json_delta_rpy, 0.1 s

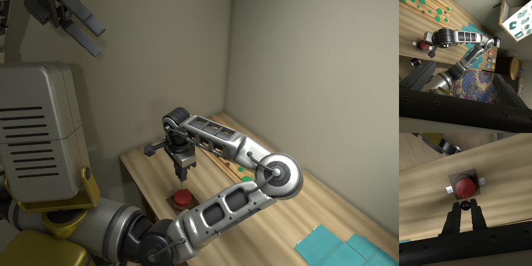R 295 -174 152, 0 0 -100, 64 77 0, 19. L 226 -44 581, 1 -71 -70, -54 -60 59, 110. Base. Camera -181 -378 754, 73 22 -64, 29 -96 0

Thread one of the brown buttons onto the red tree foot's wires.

{"right": {"position": {"x": 0.0, "y": 0.1, "z": -3.6}, "grip": 0.12}}
